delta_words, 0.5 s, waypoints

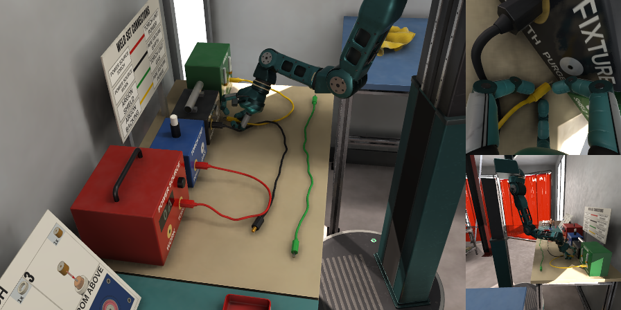R -57 933 1359, -63 75 20, -9 -33 94, 30, tips 0 -24 136, 21 12 136, -19 11 136. Base. Camera 943, -3 62 78, 100 5 0

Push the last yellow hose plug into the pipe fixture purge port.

R right 1 down 6 near 1 tipaway 0 close 15t500507501i492495501m504498501
